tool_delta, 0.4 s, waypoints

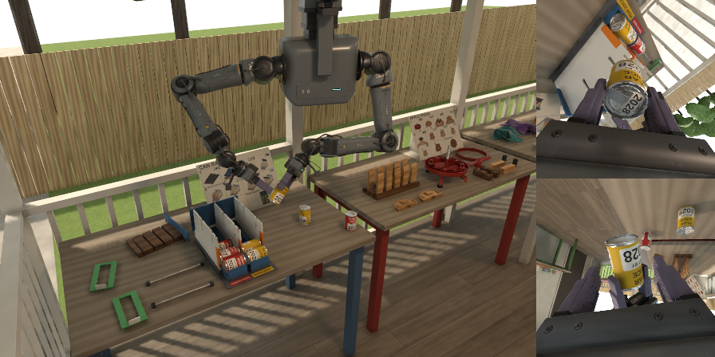R -35 762 1447, 74 67 3, -30 29 91, 74. L 32 772 1464, -59 70 -40, -19 -61 -77, 54. Base. Camera 1872, -2 44 90, 100 4 0

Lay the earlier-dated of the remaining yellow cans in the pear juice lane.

R497499553501499500500 L498501500499500500489
